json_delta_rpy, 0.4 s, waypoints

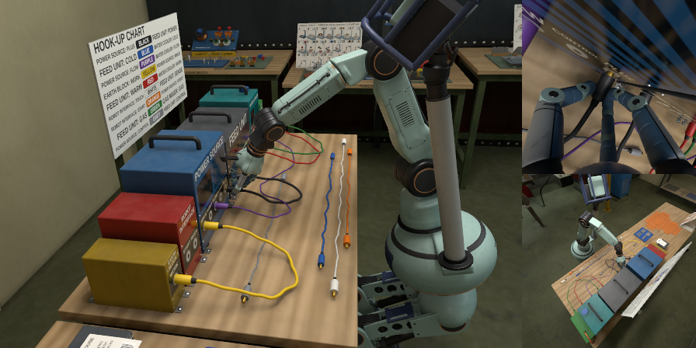R 524 82 75, 47 -14 -87, 1 -99 16, 10, tips 0 -30 146, 3 2 148, -6 1 148. Base. Camera 200 1225 719, 19 -87 -46, -98 -18 -5

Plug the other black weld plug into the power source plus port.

{"arm": {"position": {"x": 15.5, "y": -1.3, "z": 1.8}, "rotation": {"roll": 0.1, "pitch": -0.4, "yaw": -0.2}, "grip": 0.24, "thumb": {"thumb_x": 0.0, "thumb_y": 30.7, "thumb_z": -14.8}, "index": {"index_x": -36.5, "index_y": -20.8, "index_z": -37.3}, "middle": {"middle_x": 38.2, "middle_y": -19.7, "middle_z": -36.9}}, "base": {"forward": 0.0, "left": -0.2, "turn_left": 0.0}}
